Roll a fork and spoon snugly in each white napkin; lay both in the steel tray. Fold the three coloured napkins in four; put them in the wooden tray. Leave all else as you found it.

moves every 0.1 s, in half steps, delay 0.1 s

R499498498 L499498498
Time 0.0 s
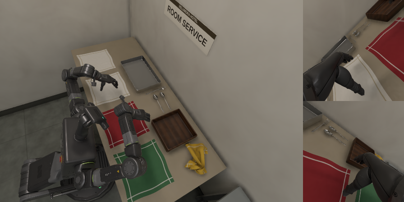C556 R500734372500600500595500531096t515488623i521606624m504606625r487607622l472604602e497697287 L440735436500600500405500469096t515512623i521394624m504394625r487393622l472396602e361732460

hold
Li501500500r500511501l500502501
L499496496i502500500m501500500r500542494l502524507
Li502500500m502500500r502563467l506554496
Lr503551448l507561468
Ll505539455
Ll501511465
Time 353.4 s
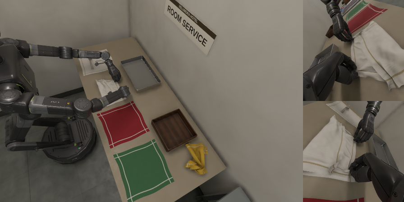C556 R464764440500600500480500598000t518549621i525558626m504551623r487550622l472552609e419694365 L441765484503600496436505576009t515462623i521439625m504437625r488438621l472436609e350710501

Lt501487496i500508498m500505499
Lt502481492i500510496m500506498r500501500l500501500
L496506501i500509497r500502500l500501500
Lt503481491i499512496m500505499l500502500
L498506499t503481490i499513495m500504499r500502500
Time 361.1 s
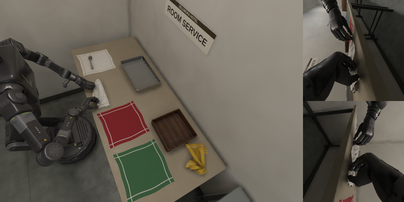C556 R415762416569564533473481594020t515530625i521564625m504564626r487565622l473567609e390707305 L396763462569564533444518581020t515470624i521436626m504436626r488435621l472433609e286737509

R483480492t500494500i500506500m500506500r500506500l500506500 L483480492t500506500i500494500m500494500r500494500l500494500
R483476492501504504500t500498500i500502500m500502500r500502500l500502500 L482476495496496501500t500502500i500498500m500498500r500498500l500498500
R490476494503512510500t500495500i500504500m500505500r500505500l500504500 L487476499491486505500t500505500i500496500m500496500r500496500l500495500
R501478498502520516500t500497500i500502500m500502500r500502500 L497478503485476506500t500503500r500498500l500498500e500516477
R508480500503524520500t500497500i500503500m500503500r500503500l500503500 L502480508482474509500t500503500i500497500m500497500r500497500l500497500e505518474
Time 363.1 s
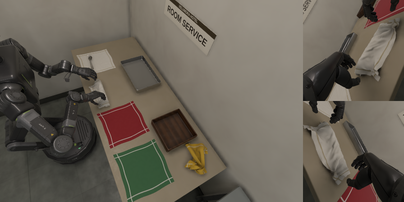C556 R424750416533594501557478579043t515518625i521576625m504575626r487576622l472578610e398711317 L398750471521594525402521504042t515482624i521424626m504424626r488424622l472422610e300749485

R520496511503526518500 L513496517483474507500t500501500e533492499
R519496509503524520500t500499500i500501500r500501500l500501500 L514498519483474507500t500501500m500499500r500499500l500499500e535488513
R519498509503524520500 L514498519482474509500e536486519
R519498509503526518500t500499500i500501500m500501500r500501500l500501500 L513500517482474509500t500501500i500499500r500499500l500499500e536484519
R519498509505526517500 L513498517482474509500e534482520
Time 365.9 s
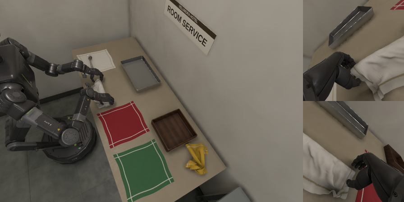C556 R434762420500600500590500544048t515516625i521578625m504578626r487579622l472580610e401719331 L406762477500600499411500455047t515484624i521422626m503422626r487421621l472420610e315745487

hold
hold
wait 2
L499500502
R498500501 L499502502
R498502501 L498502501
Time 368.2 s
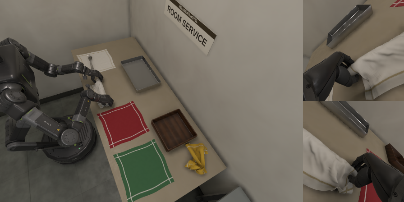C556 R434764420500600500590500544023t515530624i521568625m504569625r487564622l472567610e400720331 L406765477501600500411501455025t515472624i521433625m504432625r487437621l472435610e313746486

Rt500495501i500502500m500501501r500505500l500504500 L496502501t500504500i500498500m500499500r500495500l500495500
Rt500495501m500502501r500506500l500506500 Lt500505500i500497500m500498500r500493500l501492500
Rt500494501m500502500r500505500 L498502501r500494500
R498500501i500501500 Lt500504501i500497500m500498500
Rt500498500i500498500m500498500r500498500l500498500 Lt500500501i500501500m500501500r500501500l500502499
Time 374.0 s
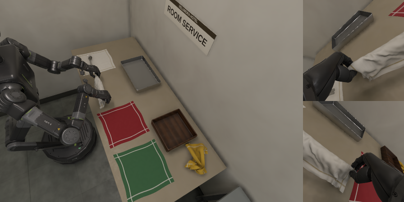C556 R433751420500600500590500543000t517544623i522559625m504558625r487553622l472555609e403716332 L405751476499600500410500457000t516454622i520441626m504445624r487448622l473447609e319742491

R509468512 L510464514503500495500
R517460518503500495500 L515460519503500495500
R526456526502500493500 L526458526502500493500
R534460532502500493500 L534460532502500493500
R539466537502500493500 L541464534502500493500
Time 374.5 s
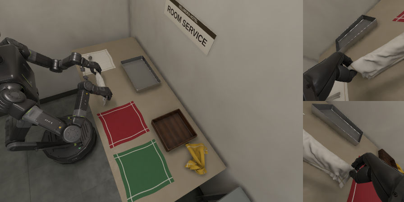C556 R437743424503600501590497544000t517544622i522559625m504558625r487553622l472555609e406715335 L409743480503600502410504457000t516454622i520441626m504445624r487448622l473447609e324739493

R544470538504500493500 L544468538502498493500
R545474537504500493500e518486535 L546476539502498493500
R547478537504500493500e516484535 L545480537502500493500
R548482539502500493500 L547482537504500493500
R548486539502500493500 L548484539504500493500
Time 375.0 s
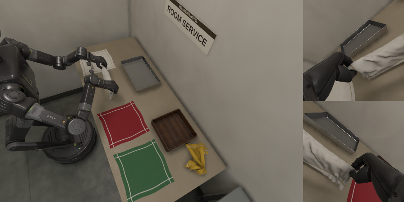C556 R449736434509600504589490544000t517544622i522559625m504558625r487553622l472555609e410711345 L421736490508600504411509456000t516454622i520441626m504445624r487448622l473447609e331733496

R546488539504500493500 L548488541502500493500
R548490539504500493500 L548488541502500491500
R550490538504500493500 L548490539504500491500e521472517
R547492537504500493500 L547492537504500493500e518464528
R543492534504500493500 L543494536504500493500e517466524
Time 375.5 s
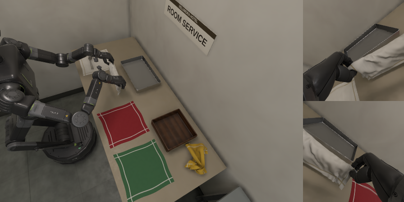C556 R463734444514599507589485543000t517544622i522560625m504558625r487553622l472555609e413709356 L435734500515599507411516457000t516454622i520440626m504445624r487448622l473447609e337727498

R535496528502500493500 L535496530
R527496522 L524496520501500496500
R519496516 L518494514501498496500
R510496506501500498500 L508496506
hold
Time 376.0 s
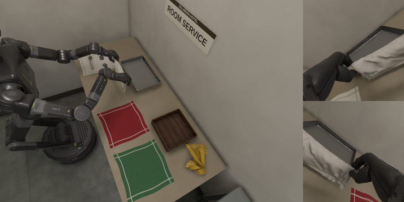C556 R472733451518598508588480543000t517544622i522560625m504558625r487553622l472555609e414707364 L444733508518598509412520457000t516454622i520440626m504445624r487448622l473447609e341721501

hold
L498498501
hold
hold
B504501500
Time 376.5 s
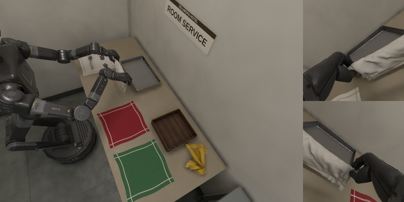C556 R473733452519598509588479543000t517544622i522560625m504558625r487553622l472555609e414707364 L445733508519598509412521457000t516454622i520440626m504445624r487448622l473447609e341720501

B513502500
B525504500
B536506500
B545508499
B550508499
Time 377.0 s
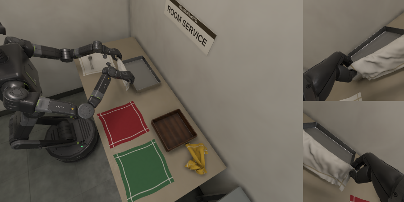C556 R479733456519598509588479543000t517544622i522560625m504558625r487553622l472555609e421707370 L452732513519598509412521457000t516454622i520440626m504445624r487448622l473447609e349720507

B553509499
B554509500
B551509500
B547508500
B539506499
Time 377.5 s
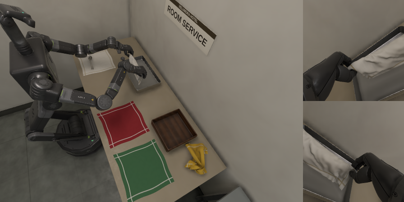C556 R503733473519598509588479543000t517544622i522560625m504558625r487553622l472555609e444707386 L476733530519598509412521457000t516454622i520440626m504445624r487448622l473447609e372720523

B528504499
B517503500
hold
hold
hold
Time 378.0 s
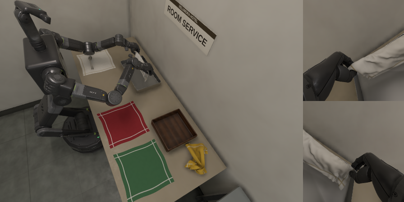C556 R515733481519598508588480543000t517544622i522560625m504558625r487553622l472555609e455707393 L487733538519598509412521457000t516454622i520440626m504445624r487448622l473447609e383721531

hold
hold
hold
hold
hold
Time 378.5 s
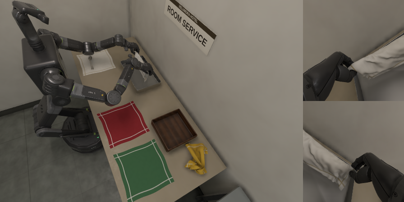C556 R514734481519598509588480543000t517544622i522560625m504558625r487553622l472555609e455707394 L487733538519598509412521457000t516454622i520440626m504445624r487448622l473447609e383720531

hold
hold
hold
hold
hold
hold
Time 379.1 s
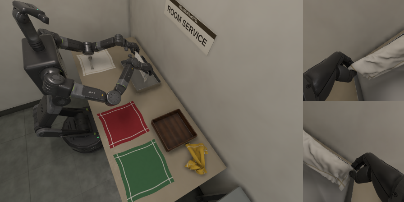C556 R514733481519598509588479543000t517544622i522560625m504558625r487553622l472555609e455707393 L487733538519598509412521457000t516454622i520440626m504445624r487448622l473447609e383720531

hold
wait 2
R502512499503500495500 L502514499503500495500
R506528500508500490500 L504530499506500490500
R509544502508500485500 L506546500506500486500
R511546501508500483500 L511546501508500483500
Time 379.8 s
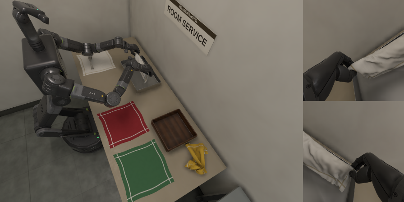C556 R515737481523597512587474542000t517544622i522560625m504558625r487553622l472555609e454710392 L488737538523597511413526458000t516454622i520440626m504445624r487448622l473447609e382723530

R511550501508500483500 L511550501508500483500
R511546501506500486500 L510546499506500486500
R506538500 L506538500
R500528500501500498500 L502528499
R493520498 L493522498
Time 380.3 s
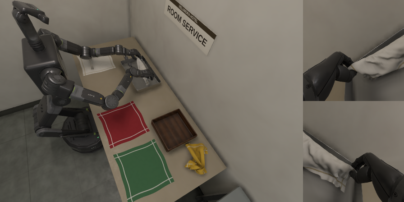C556 R519749482533593516584463541000t517544622i522560625m504558625r487553622l472555609e449717391 L491749538533593516416537459000t516454622i520440626m504445624r487448622l473447609e377729527

R488518493499500502500 L486518495499500502500
R480514489496500507500 L479512493496500507500
R476512488495500512500 L476512490495500512500
R474512488492500517500e507490494 L473514487492500517500
R473512487491500519500 L472514487491500519500
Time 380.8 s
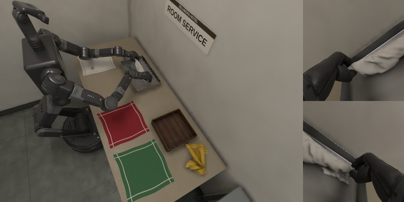C556 R514755480527595514586469542000t517544622i522560625m504558625r487553622l472555609e448719390 L487754536527595513414530458000t516454622i520440626m504445624r487448622l473447609e375731526

R473512487489500522500 L472510487489500522500
R472514487488500526500 L473510487488500524500
R472512487487500527500 L473512487487500527500
R473512487487500527500 L473514487487500527500
R474512488487500527500 L474512488487500527500
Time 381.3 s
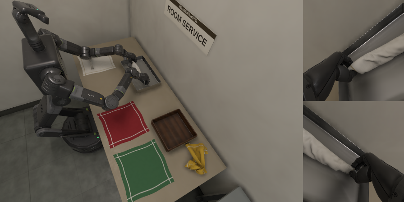C556 R507759476506600503590493544000t517544622i522560625m504558625r487553622l472555609e450716390 L479759532506600503410507456000t516454622i520440626m504445624r487448622l473447609e377729527

R476510490488500526500 L476512490488502526500
R481508491488500524500 L478510489488500524500
R483508490489500522500 L483508490489500522500
R486506494491500519500 L485506492491500519500
R488506495490500517500 L488504495492500517500
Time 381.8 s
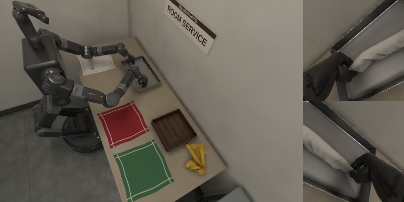C556 R501762473484598493589517543000t517544623i522559625m504558625r487553622l472555609e451714394 L473762529485599492411483457000t516454622i520441626m504445624r487448622l473447609e381726526

R491502496493500512500 L491502496494500514500
R491502496494500510500 L491502498495500512500
hold
hold
L498500499
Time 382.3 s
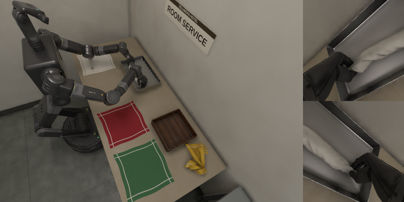C556 R499763472476596488587527542000t517543623i522559625m504558625r487553622l472555609e452713398 L471763529475596488414472458000t516454622i520441626m504445624r487448622l473447609e384724525

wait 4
R498500499t502523489i498484494m501492497 Lt502479490i500518493m500505498r500499500l500499500
Rt500511495i499490497m500496498r500503500l500503500 L498498499t501492496i500511496m500501499r500496500l499496500
R498498499t499494500i499500499m500503500r500508500l500507500 L498496499t499509502i500500499m500494501r500492500l499492500
R497496497t498491501i500501500m500502500r500507500 Lt498511502m500496501l500494500
R499494498t498485502i500507501m500508501r500508500l500508500 L498492501t498518503i500494500m500490502r500491500l500493500
R499492498t499490502i500504501m500504501r500504500l501504500 Lt499509502i500497501m500497501r500496500
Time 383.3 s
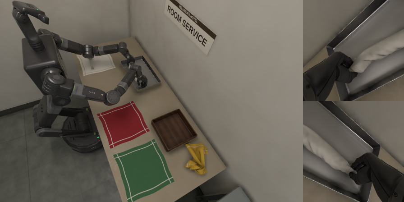C556 R499762472475596488587527542006t516539623i521559625m504559625r487559622l472561609e452713398 L471763528475596488414472458004t516460623i521441625m504441625r487442621l472440609e384724525

R498492501t500491501i500508500m500507500r500508500l501508500 L498490501t500509500i500493500m500493500r500493500l500492500
R498490501t500499500i500502500m500501500r500502500l500503500 L500490500t500501500i500498500m500499500r500498500l500496500
R498488501t500495500i500506500m500506500r500506500l500507500 L500488500t500506500i500493500m500493500r500493500l500493500
R498484501t500499500i500501500m500501500r500501500l500502500 L498486499t500502500i500498500m500498500r500498500l500498500
R498480499t500494500i500506500m500507500r500507500l500507500 L498480499t500507500i500493500m500493500r500493500l500493500
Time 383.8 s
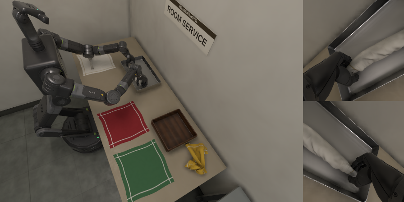C556 R499761472475596488587527542024t515527625i521566626m504566625r487566622l472569609e452712398 L471761529475596488414472458023t515473625i521434625m504434626r487434621l472432609e385723525

R498474499t500499500i500501500m500501500r500501500l500501500 L498474499t500501500i500499500m500499500r500499500l500498500e503490510
R498468499503500495500t500494500i500506500m500506500r500506500l500506500 L498466499502500493500t500506500i500494500m500494500r500494500l500494500
R498462499506500490500t500490500i500510500m500509500r500510500l500509500 L496460499505500488500t500502500i500499500m500498500r500498500l501498500
R495460495507500488500e506492476 L494460500507500488500t500507500i500493500m500493500r500493500l501493500
R494460493506500486500m500506500 L492460500507500488500t500502500i500499500m500499500r500498500l500499500
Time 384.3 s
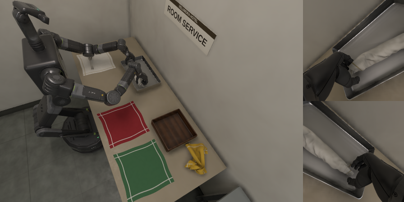C556 R499754472479597490587523542040t515520625i521574626m504574625r487575622l472578609e453711395 L471754528479597490412477458037t515479624i521427625m504427626r487427622l472425609e384723528

R492460494506500486500 L489460499506500486500t500506500i500494500m500494500r500494500l500494500
R489464491507500488500 L487462499506500486500t500502500i500499500m500499500r500499500l500499500
R488464487507500488500 L484464500506500486500t500507500i500493500m500493500r500493500l500494500
R488464485506500486500 L479466500505500486500t501501500i500498500m500499500r500499500l500499500
R486470485505500488500 L477472498505500488500t501506500i500494500m500494500r500494500l500494500
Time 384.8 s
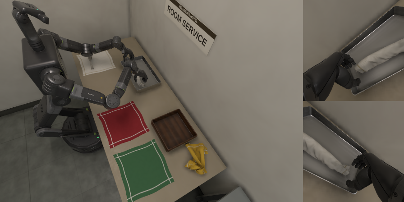C556 R497745470491600496590510543052t515514625i521580626m504580626r487581622l472582609e454710388 L469744529492600496410491456048t514485625i521422625m504421626r487421622l472419610e379725530

R484478486504498491500 L479478498506500490500t500502500i500499500m500499500r500499500l500498500
R486486487502500493500 L481484499t500507500i500493500m500493500r500493500l500493499
R489490491503500495500 L485490500501500496500t500511500i500489500m500489500r500489500l501494498
L492494500501500498500t500513500i500487500m500487500r500487500l501492498
R498496499 Ll500494498
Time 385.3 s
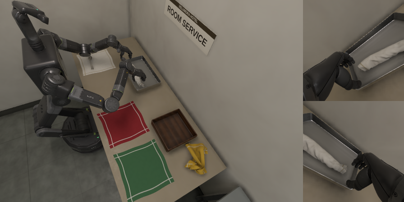C556 R494739467500600500590501544052t515514625i521580626m504580626r487581622l472582609e453710382 L464739529500600499410499456066t515493625i521412626m504413626r487412622l472411609e374727533

hold
Ll499497499
Ll500498499 B499500500
B493504500
B481511500
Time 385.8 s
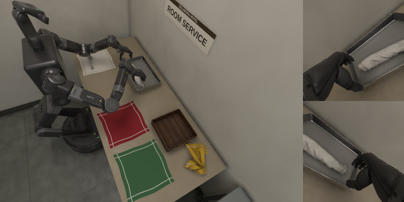C556 R494739467500600500590500544052t515514625i521580626m504580626r487581622l472582609e453710381 L464739529500600500410500456084t515503625i521404625m503404626r487404622l472403606e374727533

B467518500
B456524500
B450528499
B449528499
B452526500
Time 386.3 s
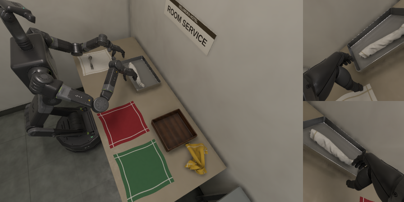C556 R473739468500600500590500544052t515514625i521580626m504580626r487581622l472582609e433710382 L443739529500600500410500456084t515503625i521404625m504404626r487404622l473405607e353727534

B460522500
B471516500
B483509500
hold
hold
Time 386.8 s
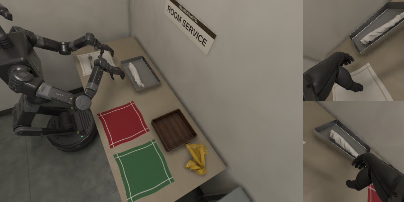C556 R451739469500600500590500544052t515514625i521580626m504580626r487581622l472582609e411710383 L421739531500600500410500456084t515503625i521404625m504404626r487404622l473405607e332727535

hold
hold
hold
hold
hold
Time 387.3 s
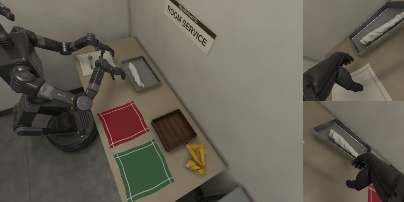C556 R453739469500600500590500544052t515514625i521580626m504580626r487581622l472582609e411710383 L423739530500600500410500456084t515503625i521404625m504404626r487404622l473405607e332727535

hold
hold
hold
R489498489t500501500i500499500m500499500r500499500l500499500 L488498493t500503500i500496500m500496500r500496500l499495498
R477498477t500502500i500498500m500497500r500497500l500498500 L475500486
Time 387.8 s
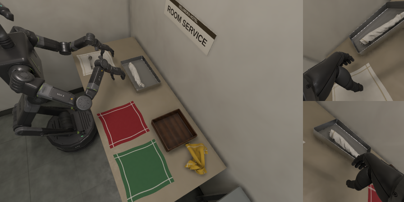C556 R453739469500600500590500544052t515514625i521580626m504580626r487581622l472582609e411710383 L422739531500600500410500456084t515503625i521404625m504404626r487404622l473405607e332727535

R465500464t501507500i500497500m500499500 L465506478t500504500i500496500m501496500r500496500l499495498
R459502455t500503500m500498500l500498500 L460508474t500503500i500498500m501497500r500497500l500497498
R452504447t500504500i500497500m500498500r500498500l500498500 L452514468l500498499
R446504440t500507498i500495499m500496499r500498500l500497500 L445520465501500498500t500502500i500498500m500498500r500498500l500498499
R443504437t500501500i500499500m500499500r500498500l500498500 L445526465
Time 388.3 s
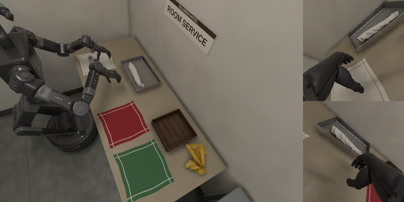C556 R444740459500600500590500544044t515518625i521577626m504578625r487578622l472580609e408712373 L414741525500600500410500456094t515508624i521398625m504399626r487398622l472399604e326732534

R441504437i500498500m500497500r500497500l500498500 L447532467t500502499m500498499r500498500l500499499
R442504439t500501500i500499500m500499500e475490432 L455540471i500499500
R444504439t500501500i500498500m500498500r500498500l500498500e475484432 L460546474t500502500i500497499m500497500r500498500l500498499
R450504445t500503500l500498500 L468546480500500500500m500498500
R457502456t500506499i500496500m500498500r500498500l500497500 L476542488r500498500
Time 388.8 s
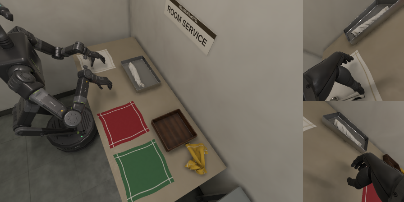C556 R429742442500600500590500544037t515522624i521573625m504574625r487574622l472577609e401711354 L401751516501600501410501456096t515510623i521397625m504396625r487395622l472399604e313739531

R468502467t501500500i500499500m500499500 L486534494t500502500i500499500m500499500l500498499
R477502475t500505499i500496499m500498499 L493526496
R488500487t500497501i500501500m500498500 L498514499i500499500
hold
Ri500501501 L499500502
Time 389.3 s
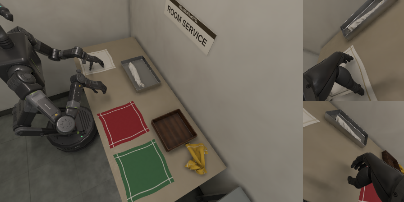C556 R421742434500600500590500544031t515526624i521570625m504572625r487572622l472574609e396708345 L397759514501600501410502456096t515512623i521396625m504394625r487393622l472396602e307742530

hold
hold
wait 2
R501500502
hold
hold
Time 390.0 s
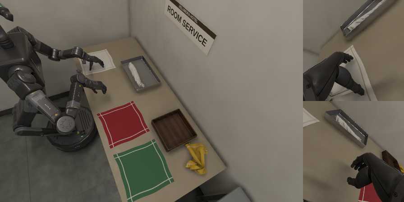C556 R421742434500600500590500544034t515522625i521571626m504571625r487572622l472574609e397708345 L397760514501600501410502456096t515512623i521394624m504394625r487393622l472396602e306742530

hold
R503498487502500499500 L500500500
R508498469504500501500 L502502499499500498500
R518498443505502503500 L501504498
R523498425507500504500 L501508498
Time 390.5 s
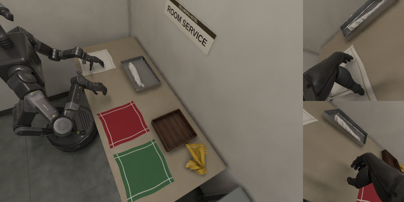C556 R423743430499600502590500544034t515522625i521571626m504571625r487572622l472574609e395706341 L398760514502600501410502456096t515512623i521394624m504394625r487393622l472396602e306742530

R526498414509500504500 L501510498
R528498412509500504500 L499510498
R527498416509500504500 L499510498
R524496423509500504500 L500510500
R520496438507502504500 L500508500
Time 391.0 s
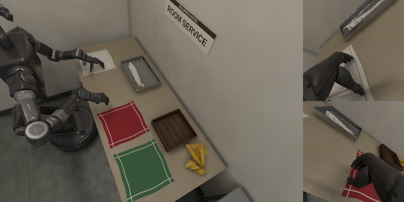C556 R430743408496599510590500544034t515522625i521571626m504571625r487572622l472574609e382681322 L398763513502600501410502456096t515512623i521394624m504394625r487393622l472396602e306743529

R512498461505502503500
R506498484 L501502502
R503498495
hold
hold
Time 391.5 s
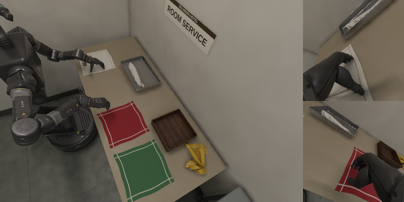C556 R432742400494599513590500543034t515522625i521571626m504571625r487572622l472574609e377668318 L398764513502600501410502456096t515512623i521394624m504394625r487393622l472396602e305743529

hold
hold
hold
R499500504
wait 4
L499502502
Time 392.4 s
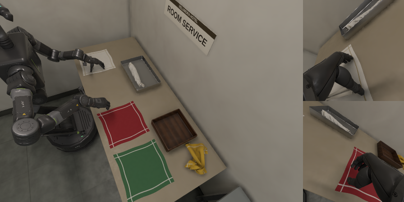C556 R432743400494599513590500543034t515522625i521571626m504571625r487572622l472574609e378668318 L398764513502600501410502456096t515512623i521394624m504394625r487393622l472396602e305743529

hold
L501504502
L500504500
L500504500
L501502498
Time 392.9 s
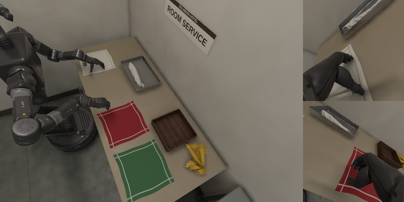C556 R432743400494599513590500543034t515522625i521571626m504571625r487572622l472574609e378668318 L398765513502600501410502456096t515512623i521394624m504394625r487393622l472396602e305743529

L506502490
L509504481t501500500
L512504474
L516502469
L519502462t502499501
